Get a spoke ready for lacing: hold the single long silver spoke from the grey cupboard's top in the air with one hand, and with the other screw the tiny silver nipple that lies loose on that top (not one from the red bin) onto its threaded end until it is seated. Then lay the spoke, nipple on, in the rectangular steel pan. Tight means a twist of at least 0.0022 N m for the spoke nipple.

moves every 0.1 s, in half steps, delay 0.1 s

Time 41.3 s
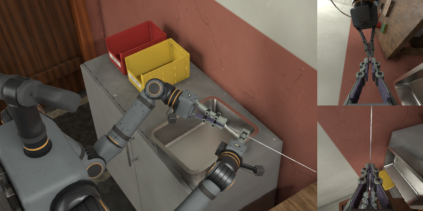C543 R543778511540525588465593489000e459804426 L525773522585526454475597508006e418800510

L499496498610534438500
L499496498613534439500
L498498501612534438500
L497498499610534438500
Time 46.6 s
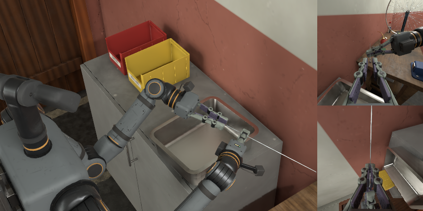C543 R543778511540525588466593489000e459804425 L525773522585526454454493412013e418800510

L497498499430478539500
L497498499466490518500
hold
hold
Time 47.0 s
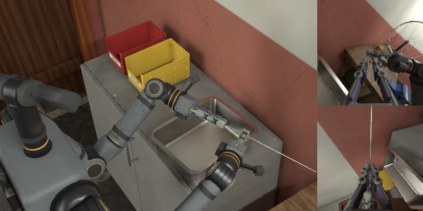C543 R543778511540525588466593489000e459804425 L525773522585526454476441423013e418800510

hold
L499498498500500500493
hold
hold
hold
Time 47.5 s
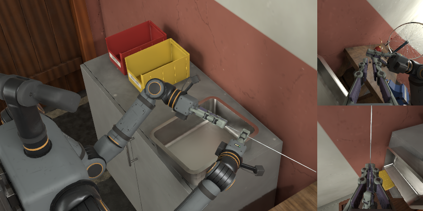C543 R543778511540525588466593489000e459804425 L525773522585526454476441423007e418800510

hold
hold
L497498499523506487500
L497498499559518466500
L497498499593528449500
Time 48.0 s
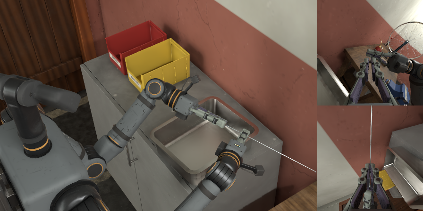C543 R543778511540525588465593489000e459804425 L525773522585526454474444421006e418800510

L497498499607532440500
L497498499610534438500
L497498499610534438500
L498498501612534438500
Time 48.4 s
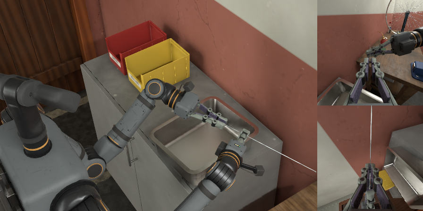C543 R543778511540525588465593489000e459804426 L525773522585526454450513415006e418800510

L498498501612534438500
L497498499610534438500
L497496499610534438500
L497496499610534438500
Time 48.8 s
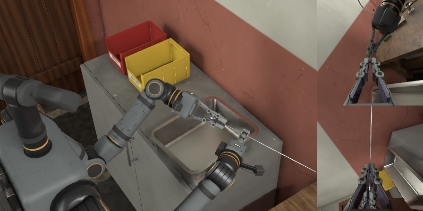C543 R543778511540525588465593489000e459804426 L525773522585526454455581462006e418800510

L497498499612534438500
L497498499612532438500
L497498499610532438500
L497498499610534438500
